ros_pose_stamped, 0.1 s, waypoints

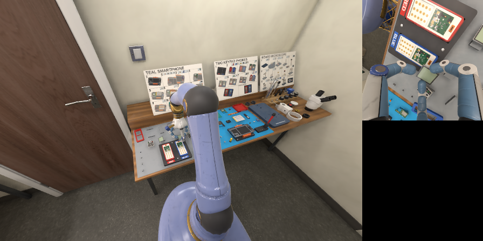R 461 -27 48, -31 0 -95, 95 -3 -31, 33, tips 0 -23 131, 22 11 132, -23 11 132. Base. Camera 18 124 648, 69 -23 -69, -32 -95 0
pose: {position: {x: 0.4611, y: -0.0267, z: 0.0482}, orientation: {x: -0.708, y: -0.688, z: 0.111, w: 0.110}}
gripper: {position: 0.0329}
thumb: {thumb_x: 0.0000, thumb_y: -0.0232, thumb_z: 0.1308}
index: {index_x: 0.0224, index_y: 0.0109, index_z: 0.1318}
middle: {middle_x: -0.0226, middle_y: 0.0113, middle_z: 0.1322}
base: {forward: 0.0000, left: 0.0000, turn_left: 0.000}

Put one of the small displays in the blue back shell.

pose: {position: {x: 0.4266, y: -0.0124, z: 0.0335}, orientation: {x: -0.691, y: -0.694, z: 0.141, w: 0.145}}
gripper: {position: 0.0194}
thumb: {thumb_x: 0.0000, thumb_y: -0.0230, thumb_z: 0.1307}
index: {index_x: 0.0185, index_y: 0.0105, index_z: 0.1301}
middle: {middle_x: -0.0187, middle_y: 0.0106, middle_z: 0.1303}
base: {forward: 0.0000, left: 0.0003, turn_left: 0.000}
